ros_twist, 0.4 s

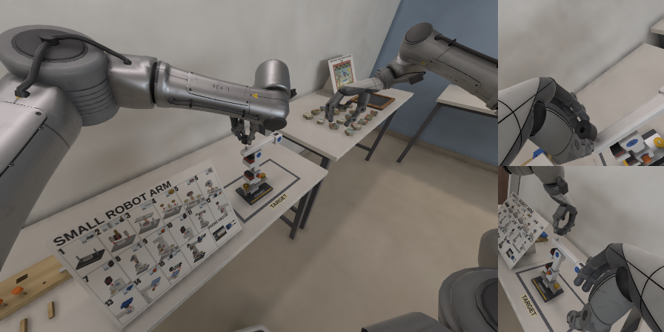R 621 -433 351, -9 26 -96, 50 85 18, 38, tips 14 23 134, 25 78 135, 7 77 136, -11 43 72. L 646 -113 307, 2 2 -100, -87 -49 -3, 23, tips 15 -31 134, 26 -71 135, 7 -70 135, -11 -47 60. Base. Camera 139 -21 634, 74 -15 -66, -20 -98 0

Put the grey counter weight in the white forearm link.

right_twist: {linear: {x: 0.000, y: 0.000, z: 0.000}, angular: {x: 0.00, y: 0.00, z: 0.00}}
right_gripper: {position: 0.038}
right_thumb: {thumb_x: 0.000, thumb_y: 0.000, thumb_z: 0.000}
right_index: {index_x: 0.000, index_y: 0.000, index_z: 0.000}
right_middle: {middle_x: 0.000, middle_y: 0.000, middle_z: 0.000}
right_ring: {ring_x: 0.000, ring_y: 0.000, ring_z: 0.000}
left_twist: {linear: {x: -0.002, y: -0.002, z: -0.032}, angular: {x: 0.03, y: 0.02, z: 0.00}}
left_gripper: {position: 0.009}
left_thumb: {thumb_x: 0.000, thumb_y: 0.000, thumb_z: 0.000}
left_index: {index_x: 0.000, index_y: 0.000, index_z: 0.000}
left_middle: {middle_x: 0.000, middle_y: 0.000, middle_z: 0.000}
left_ring: {ring_x: 0.000, ring_y: 0.000, ring_z: 0.000}
cmd_vel: {linear: {x: 0.000, y: 0.000}, angular: {z: 0.000}}
